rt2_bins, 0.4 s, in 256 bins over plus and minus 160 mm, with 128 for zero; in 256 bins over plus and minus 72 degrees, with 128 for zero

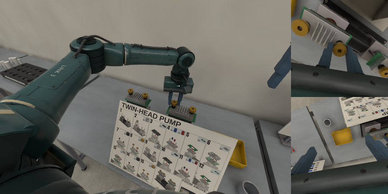R 394 -136 478, 0 0 -100, 0 100 0, 110. L 536 127 220, 0 0 -100, -37 93 0, 29. Base. Head 29 40. Camera 105 41 605, 67 37 -64, 48 -88 0

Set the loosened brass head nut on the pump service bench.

0 128 128 128 128 128 128 0 128 128 129 128 128 208 255 128 128 128 128 128
